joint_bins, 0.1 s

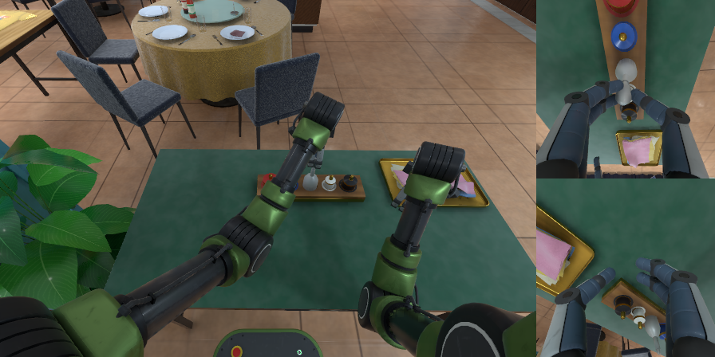R joints 19 15 127 -15 -103 -165, 487 -394 137, 0 0 -100, -74 68 0, 28, tips 0 -23 145, 12 22 146, -12 22 147. L joints -36 44 81 -14 -88 -157, 621 -149 163, -4 -4 -100, 98 -18 -3, 11, tips 0 14 144, 12 -11 146, -12 -15 146. Torso joints 528. Base. Head 0 52. Camera 109 -2 727, 61 0 -79, 0 -100 0

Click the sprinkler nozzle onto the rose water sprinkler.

128 128 128 128 128 128 57 128 128 128 128 128 128 128 128 128 128 127 128 128 129 128 0 128 128 128 128 128 128 128 128 128 128 128 128 128 128 128
